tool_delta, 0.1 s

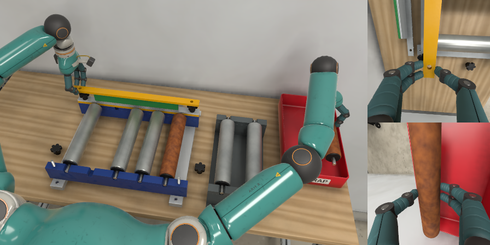R 474 814 726, 34 94 -4, -93 34 15, 39, tips 0 -28 145, 12 28 146, -12 29 146. L -351 766 845, 1 100 4, -16 4 -99, 18, tips 0 19 145, 12 -17 146, -12 -17 146. Base. Camera 920, 1 74 67, 100 -1 0

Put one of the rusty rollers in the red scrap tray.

R500507520500500500485t500531487i500475492m500473491 L500500500500500500485t500480491i500516494m500514494 B500500500
